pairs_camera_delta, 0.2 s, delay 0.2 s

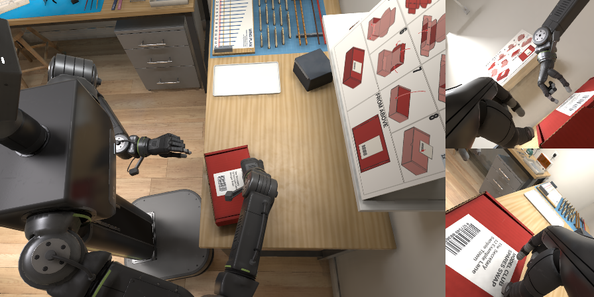R 78 88 872, 9 43 90, -14 -89 44, 23, tips 13 15 105, 13 64 106, 6 36 63, -8 34 55, -18 33 50. L -118 18 895, 85 25 47, -53 34 77, 9, tips 12 -24 105, 13 -55 105, 6 -37 62, -9 -34 55, -18 -32 50. Base. Camera 1723, -10 -43 -90

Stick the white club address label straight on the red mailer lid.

R: position x=+1 y=+4 z=+19 rotation rx=+0.3 ry=+0.4 rz=-0.3 grip=+1 thumb thumb_x=+0 thumb_y=+0 thumb_z=+0 index index_x=+0 index_y=+0 index_z=+0 middle middle_x=+0 middle_y=+0 middle_z=+0 ring ring_x=+0 ring_y=+0 ring_z=+0 little little_x=+0 little_y=+0 little_z=+0 | L: position x=-1 y=+1 z=-1 rotation rx=+0.0 ry=+0.1 rz=+0.0 grip=+1 thumb thumb_x=+0 thumb_y=+0 thumb_z=+0 index index_x=+0 index_y=-1 index_z=+1 middle middle_x=+0 middle_y=+0 middle_z=+0 ring ring_x=+0 ring_y=+0 ring_z=+0 little little_x=+0 little_y=+0 little_z=-1 | base forward=+0 left=+0 turn_left=+0.0
